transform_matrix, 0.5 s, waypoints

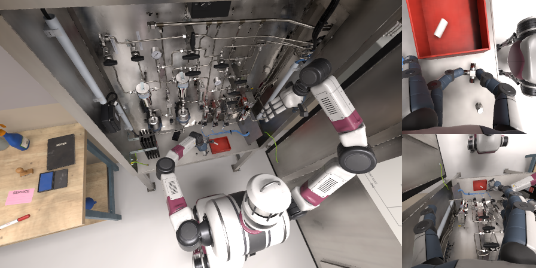R 444 -241 668, 0 0 -100, 0 100 0, 126, tips 0 -75 145, 23 74 147, 0 74 147, -23 74 147. L 573 -17 19, -10 -40 -91, -98 21 2, 21, tips 0 21 145, 23 -95 136, 0 -18 146, -23 -95 136. Camera 116 261 1299, 42 -19 -89, -24 -97 9
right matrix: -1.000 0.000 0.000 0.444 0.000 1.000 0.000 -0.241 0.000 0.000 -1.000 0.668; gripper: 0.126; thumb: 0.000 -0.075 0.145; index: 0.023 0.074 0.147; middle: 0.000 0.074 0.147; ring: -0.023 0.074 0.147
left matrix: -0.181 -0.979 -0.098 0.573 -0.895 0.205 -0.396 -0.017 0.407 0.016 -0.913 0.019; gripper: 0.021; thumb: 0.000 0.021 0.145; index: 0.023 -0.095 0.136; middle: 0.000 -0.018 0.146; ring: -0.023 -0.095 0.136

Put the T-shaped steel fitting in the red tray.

right matrix: -1.000 0.000 0.001 0.444 0.000 1.000 0.000 -0.241 -0.001 0.000 -1.000 0.668
left matrix: 0.059 -0.998 0.001 0.567 -0.928 -0.055 -0.368 -0.027 0.368 0.021 -0.930 0.076; gripper: 0.007; thumb: 0.000 0.016 0.143; index: 0.023 -0.091 0.139; middle: 0.000 -0.011 0.144; ring: -0.023 -0.089 0.140
